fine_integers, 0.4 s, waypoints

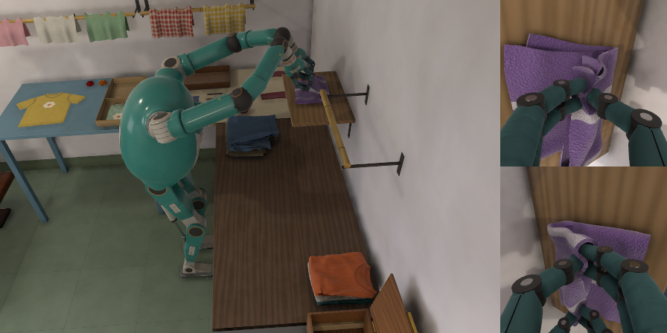R 646 -20 1201, 53 -1 -85, -85 -1 -53, 0, tips 0 -8 145, 12 4 147, -12 4 147. L 671 100 1187, 53 -1 -85, 85 0 53, 1, tips 0 11 144, 12 -5 146, -12 -8 145. Base. Camera 332 -1594 2170, 2 74 -67, 100 -7 -5
64575,-1952,120139,-19176,18961,-5586,0,0,-789,14531,1151,412,14708,-1151,381,14706,67054,9987,118662,19015,19039,5338,58,0,1136,14424,1151,-450,14622,-1152,-815,14464,0,0,0

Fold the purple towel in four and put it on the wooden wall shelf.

64172,-1880,119744,-19099,18916,-5583,0,0,947,13611,1152,-1055,13978,-1151,-1154,13922,66943,10056,118406,19127,19001,5196,29,0,-215,13795,1152,776,13986,-1151,-148,14167,-10,-34,1
